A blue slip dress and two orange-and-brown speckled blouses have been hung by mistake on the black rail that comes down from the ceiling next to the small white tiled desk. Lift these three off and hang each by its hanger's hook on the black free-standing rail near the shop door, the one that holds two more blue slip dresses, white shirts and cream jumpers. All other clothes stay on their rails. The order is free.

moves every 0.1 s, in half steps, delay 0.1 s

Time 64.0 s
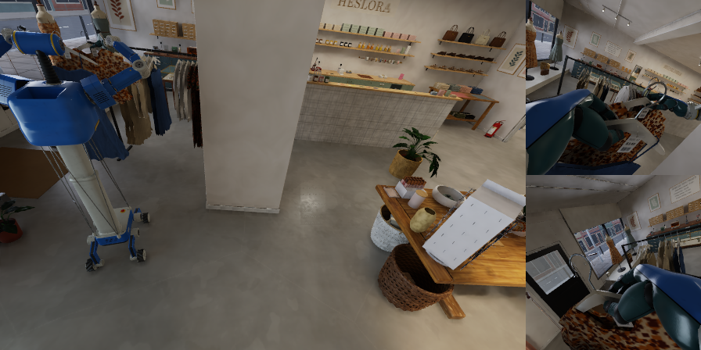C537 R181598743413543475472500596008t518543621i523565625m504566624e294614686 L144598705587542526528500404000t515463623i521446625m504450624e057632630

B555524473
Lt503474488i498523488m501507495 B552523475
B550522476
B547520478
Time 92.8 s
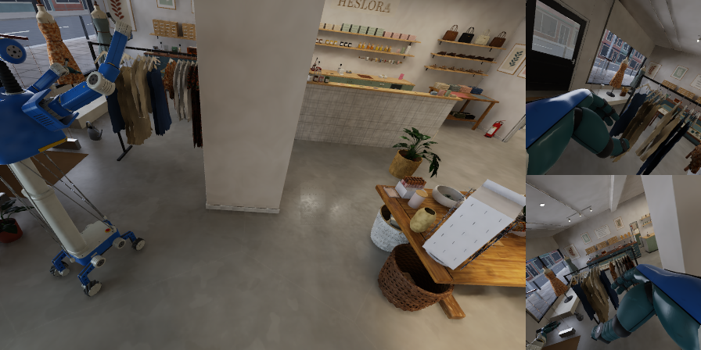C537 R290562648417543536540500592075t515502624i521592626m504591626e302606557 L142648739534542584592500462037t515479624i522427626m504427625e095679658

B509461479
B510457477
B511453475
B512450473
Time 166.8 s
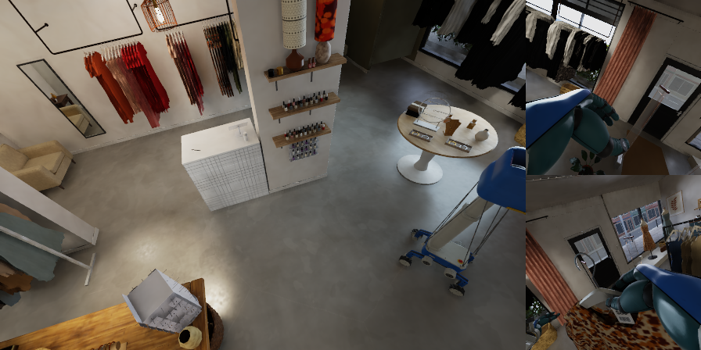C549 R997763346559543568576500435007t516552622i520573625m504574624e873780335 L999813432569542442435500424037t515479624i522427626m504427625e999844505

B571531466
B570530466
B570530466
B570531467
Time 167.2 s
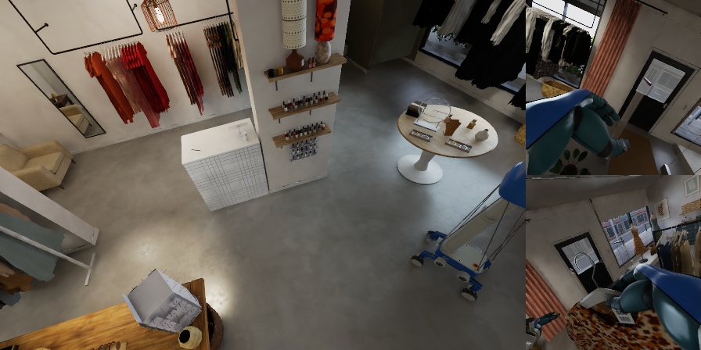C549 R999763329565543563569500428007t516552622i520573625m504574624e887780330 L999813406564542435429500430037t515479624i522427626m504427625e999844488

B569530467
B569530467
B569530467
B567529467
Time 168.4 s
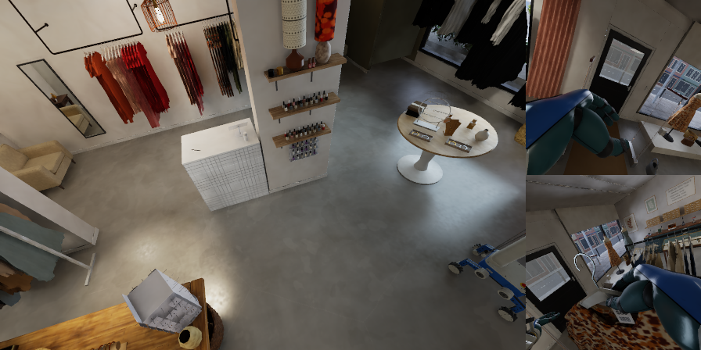C549 R999763265581543541545500411007t516552622i520573625m504574624e939780301 L999813306542542420411500454037t515479624i522427626m504427625e999844398

B553524474
B550523476
Rm500493498 B547521477
B545520478
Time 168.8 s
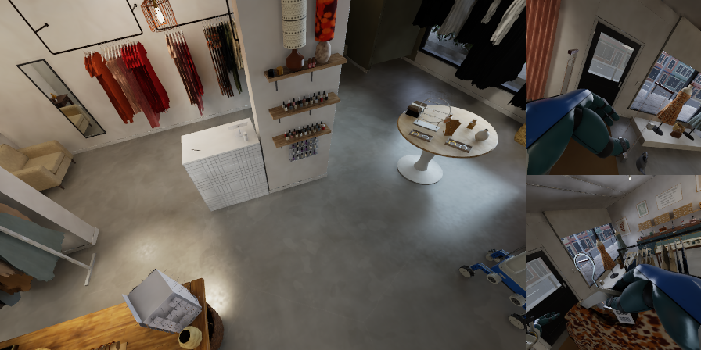C549 R999763249583543535539500408007t516552622i520573625m504574624e948780295 L999813282537542417408500460037t515479624i522427626m504427625e999844378

B543519479
B539518481
B536516483
B534515484
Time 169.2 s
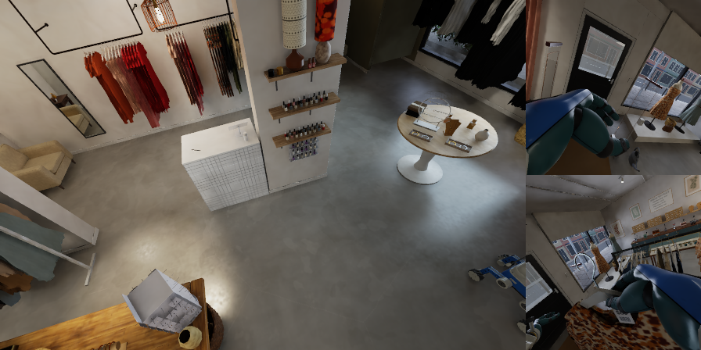C549 R999763234585543530534500406007t516552622i520573625m504574625e956780286 L999813258531542415406500466037t515479624i522427626m504427625e999844356

B530514485
B526512487
B523511489
B520509490
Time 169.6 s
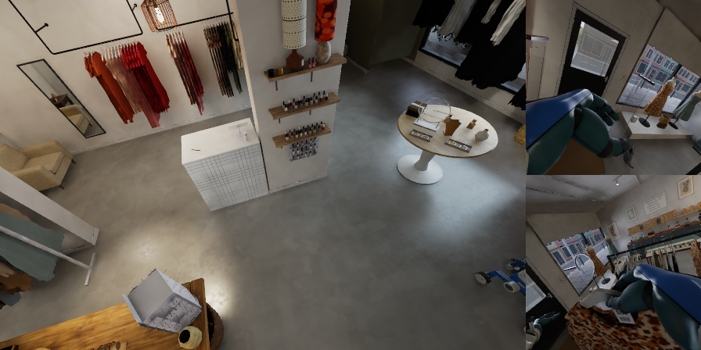C549 R999763223586543527529500404007t516552622i520573625m504574625e962780280 L999813242528542414405500470037t515479624i522427626m504427625e999844339

B517508492
B513506494
B509504495
B506502497
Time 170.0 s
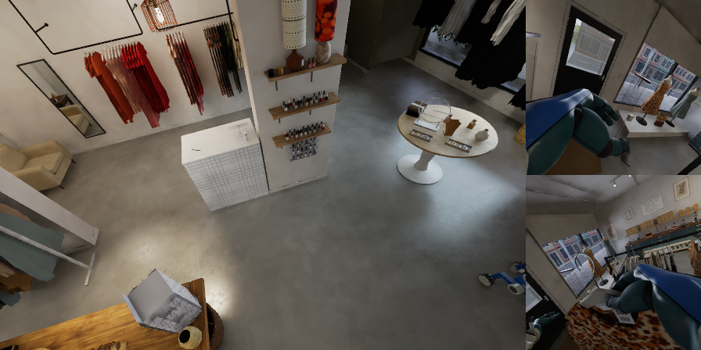C549 R999763217587543525527500404007t516552622i520573625m504574625e966780276 L999813233526542413404500472037t515479624i522427626m504427625e999844330

hold
hold
hold
hold
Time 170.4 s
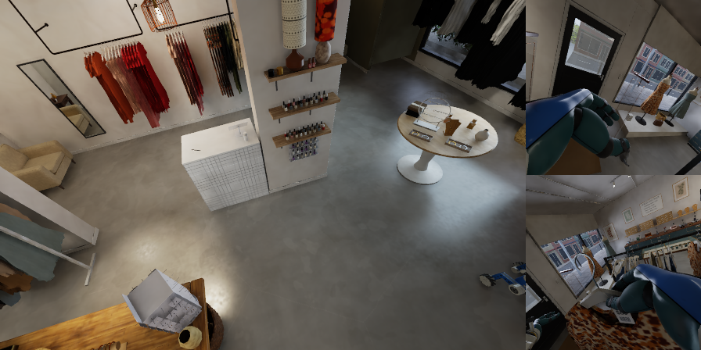C549 R999763216587543524527500404007t516552622i520573625m504574625e966780276 L999813232525542413404500472037t515479624i522427626m504427625e999844328

hold
hold
hold
R496500499500502500500
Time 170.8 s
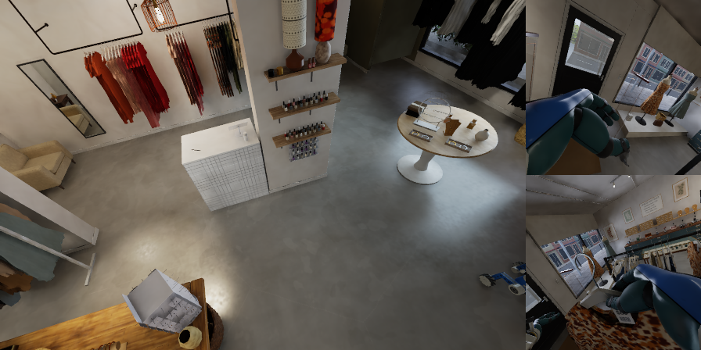C549 R999763216587542524527500404007t516552622i520573625m504574625e966780276 L999812232525542413404500472037t515479624i522427626m504427625e999844328

R491504497500506500500
R483510493500512500500
R477516486500516500500
R468524478499522498500
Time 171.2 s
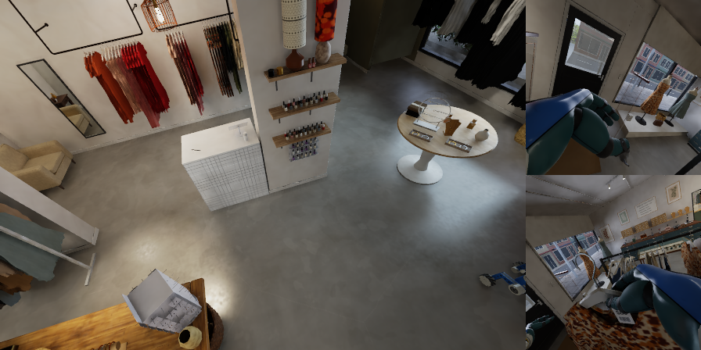C549 R999766213589543518520500402007t516552622i520573625m504574625e964780278 L999812232525542413404500472037t515479624i522427626m504427625e999844328

R465532473500526500500
R458538467498532501500
R455540462498534501500
R454542460500536500500
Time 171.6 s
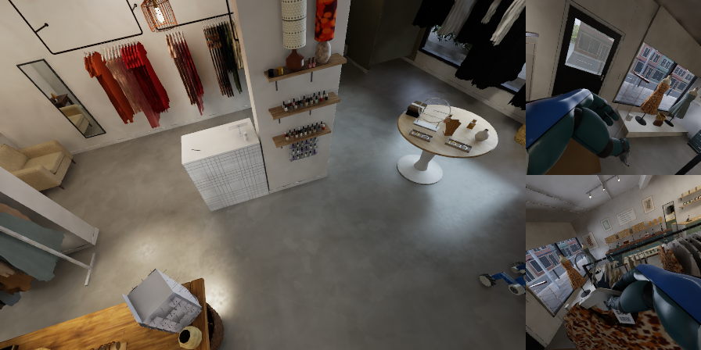C549 R999774205591542498498500400007t516552622i520573625m504575625e960781283 L999812232525542413404500472037t515479624i522427626m504427625e999844328

R454542460500536500500
R454544460500536500500
R457544461500538500500
R455544463500538500500
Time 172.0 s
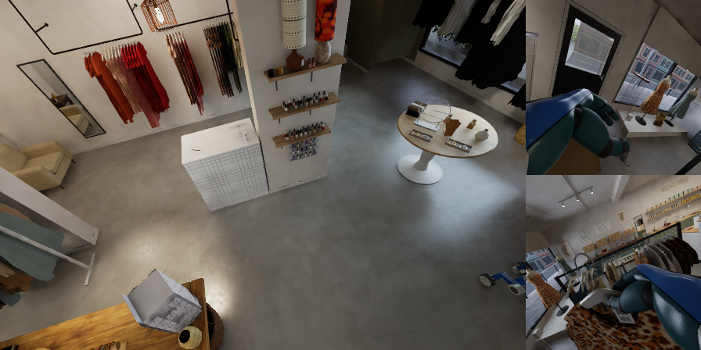C549 R999784195587542475472500404007t515552622i520573625m504575625e958782285 L999812232525542413404500472037t515479624i522427626m504427625e999844328

R455544468500538500500
R454544472500536500500
R454542479498536501500
R452542486498538501500t505527483i501478493m500492498
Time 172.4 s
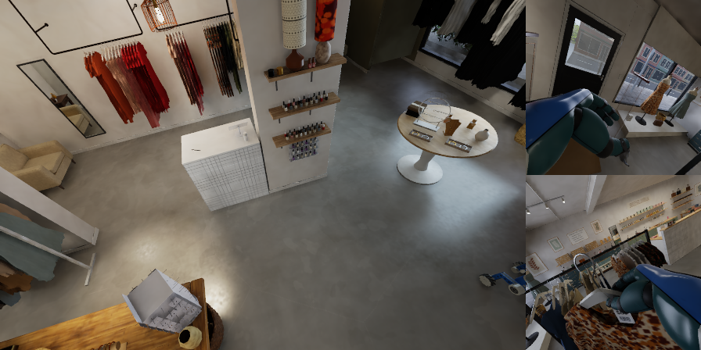C549 R999795187577543453448500415007t515552622i520573625m504575625e957784285 L999812232525542413404500472037t515479624i522427626m504427625e999844328

R451540492500538500500
R453540496500536500500
R451542498500536500500
R452544500500536500500e505504490
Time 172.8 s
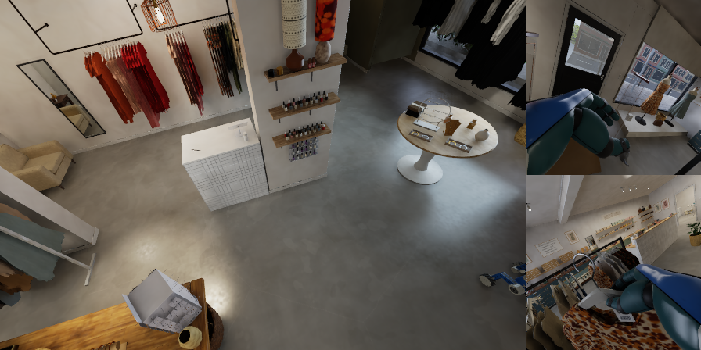C549 R999804184562542434427500432007t515552622i521574625m504576625e956786285 L999812232525542413404500472037t515479624i522427626m504427625e999844328

R453544502500536500500e507504488
R453540502498536501500e509508483
R452542500498536501500t506526485
R458538500500534500500
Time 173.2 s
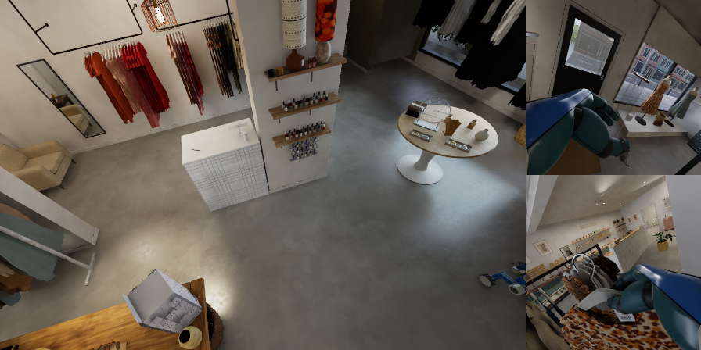C549 R999813183545542421413500450007t515553622i521574625m504576625e957787283 L999812232525542413404500472037t515479624i522427626m504427625e999844328

R463532501500530500500
R471526501501524502500
R475520501501518502500
R482512503500514500500
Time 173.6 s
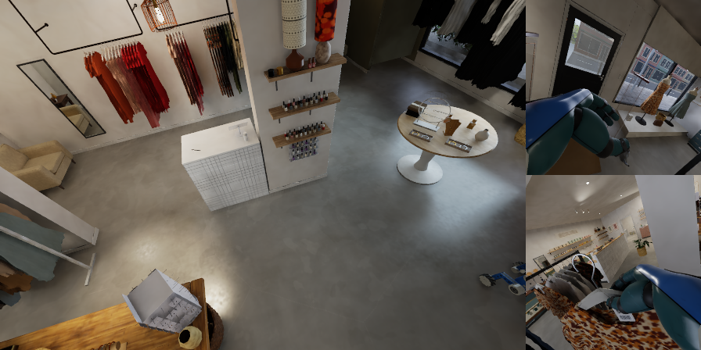C549 R999820182529542414405500468007t515552622i521574625m504576625e959790279 L999812232525542413404500472037t515479624i522427626m504427625e999844328

R489506504500510500500
R495500504
hold
hold
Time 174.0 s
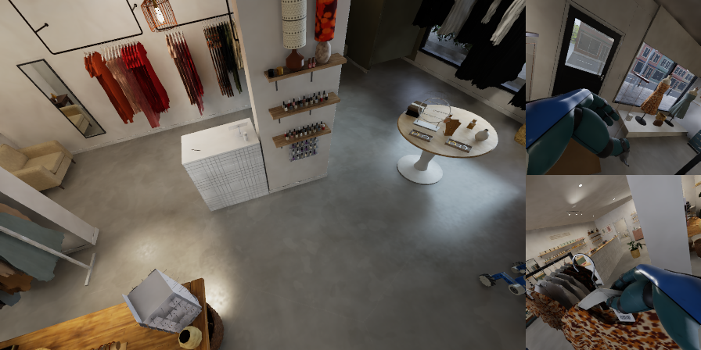C549 R999822182524543413404500474007t515552622i521574625m504576625e960790278 L999812232525542413404500472037t515479624i522427626m504427625e999844328

R499496504498500501500
hold
B502500500
B507500500
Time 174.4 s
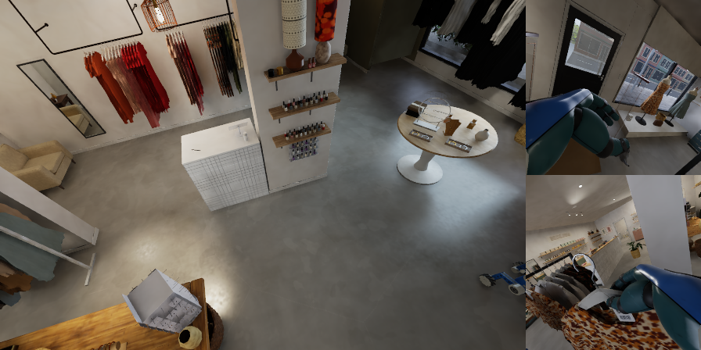C549 R999822182524542413404500474007t515552622i521574625m504576625e960791278 L999812232525542413404500472037t515479624i522427626m504427625e999844328

Rt507526484 B514500500
B521500500
B528500500
B535500500
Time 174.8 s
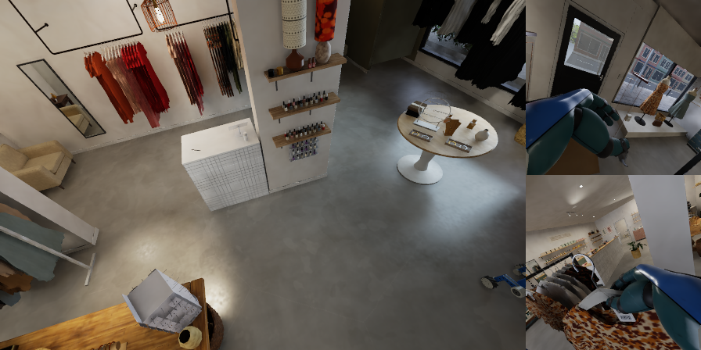C549 R999822177524542412404500474007t516552622i521574625m504576625e961791272 L999812227525542413404500472037t515479624i522427626m504427625e999844322

R505500494 B542500500
B547501500
B553501500
B558500500
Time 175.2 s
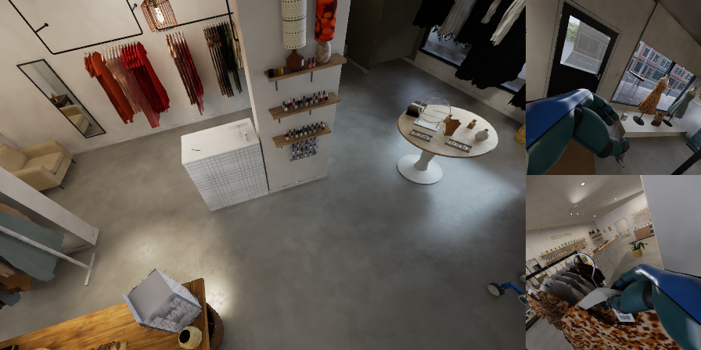C549 R999822157524542413404500474007t516552622i521574625m504576625e966791255 L999812207525542413404500472037t515479624i522427626m504427625e999844305

B562500500
B565501500
B568501500
B570500500
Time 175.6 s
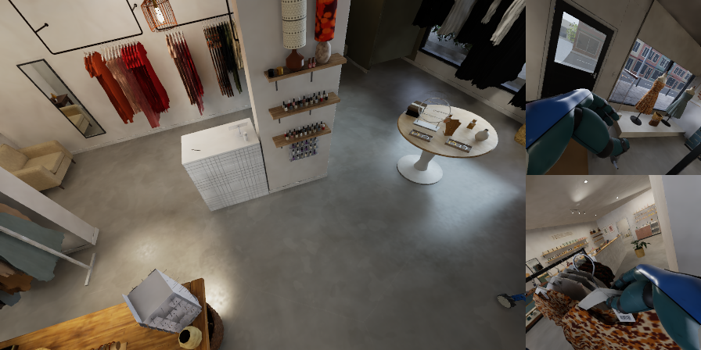C549 R999822131524542413404500474007t516552622i521574625m504576625e973791230 L999812181525542413404500472037t515479624i522427626m504427625e999844280

B572500500
B572500499
B571501499
B571501500
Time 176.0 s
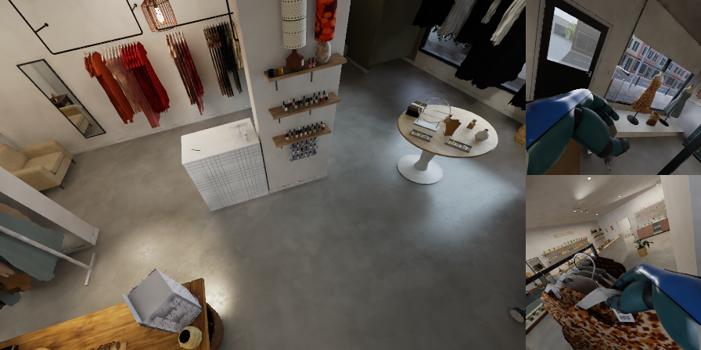C549 R999822097524542413403500474007t516552622i521574625m504576625e984791193 L999812146525542413404500472037t515479624i522427626m504427625e999844242

B569501500
B568500500
B563500500
B559500500
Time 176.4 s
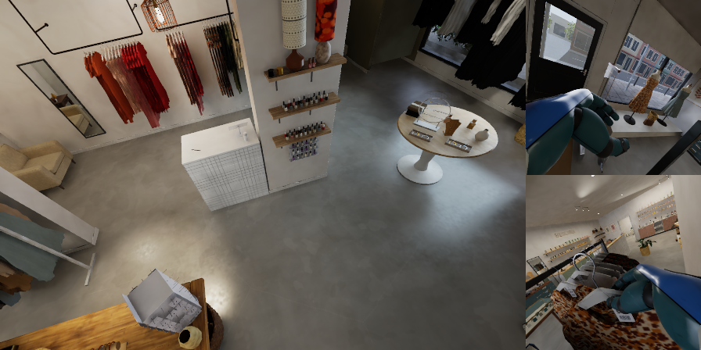C549 R999823068524542413403500474007t516552622i521574625m504576625e991791165 L999813118525542413404500472037t515479624i522427626m504427625e999844214

B555501500
B549501500
B543500500
B538500500
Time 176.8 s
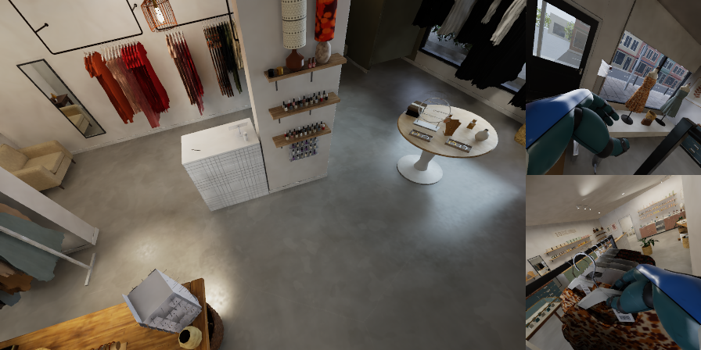C549 R999823047524542413403500474007t516552622i521574625m504576625e997791143 L999813097525542413404500472037t515479624i522427626m504427625e999844193

B531500500
B525500500
B517500500
B510500500
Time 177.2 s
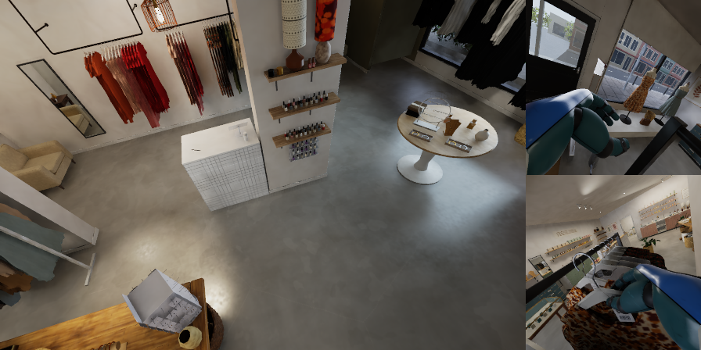C549 R999823037524542413403500474007t516552622i521574625m504576625e999791134 L999813087525542413404500472037t515479624i522427626m504427625e999844184

hold
hold
hold
hold
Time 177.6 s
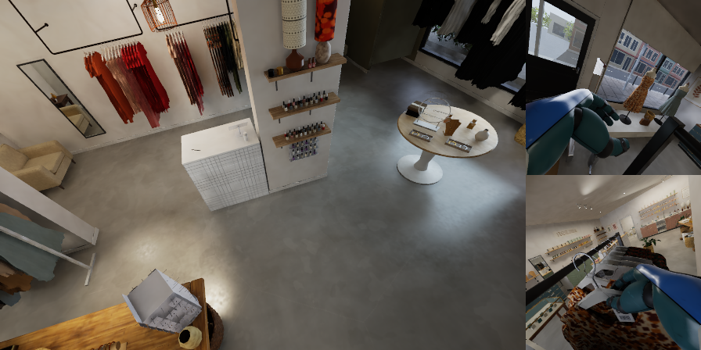C549 R999822036524542412403500474007t516552622i521574625m504576625e999791132 L999812086525542413404500472037t515479624i522427626m504427625e999844181

hold
hold
hold
hold
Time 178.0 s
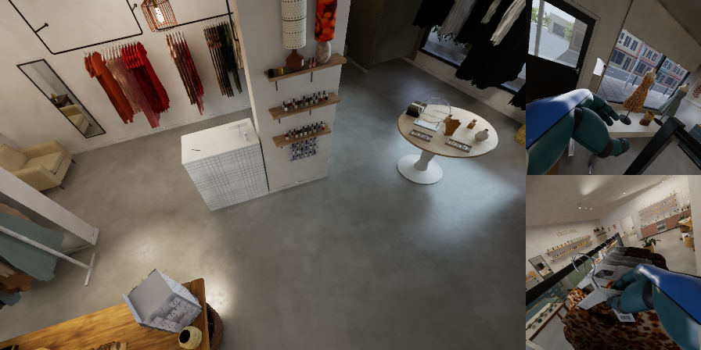C549 R999822036524542413403500474007t516552622i521574625m504576625e999791132 L999813086525542413404500472037t515479624i522427626m504427625e999844181

hold
hold
Rt507525485i499477493m500490497
hold
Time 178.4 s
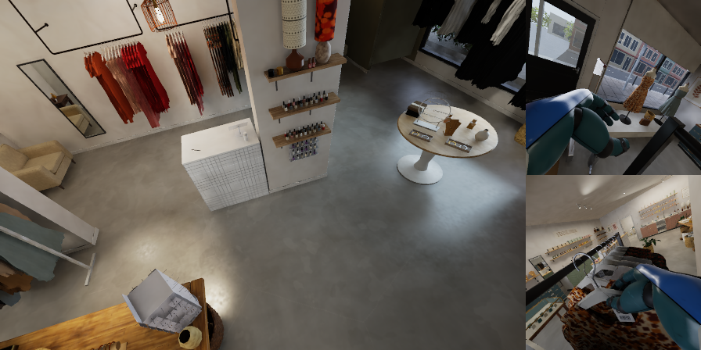C549 R999822036524542412403500474007t516552622i521574625m504576625e999791132 L999812086525542413404500472037t515479624i522427626m504427625e999844181

hold
hold
hold
R507492488
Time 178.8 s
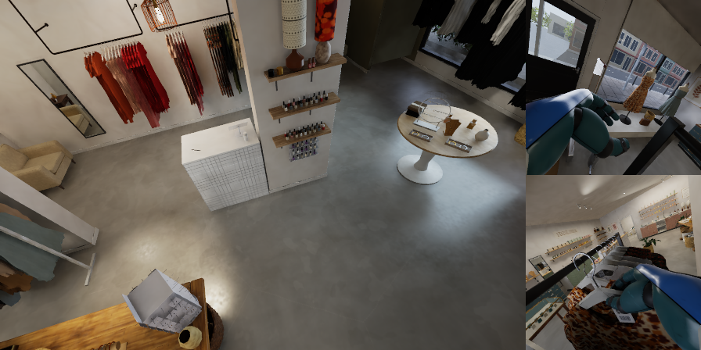C549 R999822036524542413403500474007t516552622i521574625m504575624e999791132 L999813086525542413404500472037t515479624i522427626m504427625e999844181

R512488469
R516484451
R519484440
R522482435
